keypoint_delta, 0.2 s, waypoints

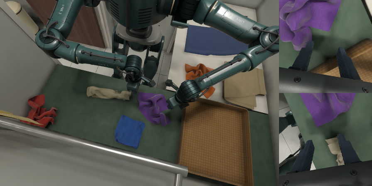R 14 627 266, 9 100 -3, -29 0 -96, 46. L 209 641 182, 1 100 0, 89 -1 46, 45. Base. Camera 1530, 4 93 36, 100 -5 0

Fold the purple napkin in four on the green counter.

R500500500 L497508503505501490497501508 B500500500
